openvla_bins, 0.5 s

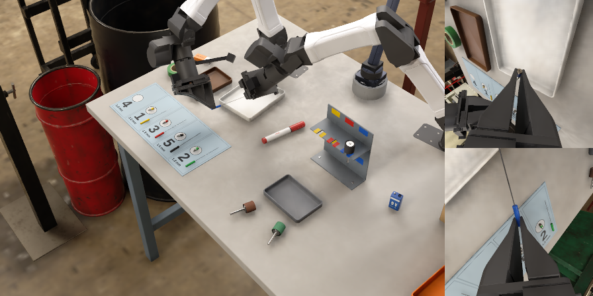R -28 -123 1699, 28 96 8, 26 0 -97, 5. L 98 -165 1725, -49 31 82, 41 91 -11, 6. Camera 1175, -5 -70 -71

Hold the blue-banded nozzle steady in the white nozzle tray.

122 131 126 128 128 128 6 128 128 128 128 128 128 12
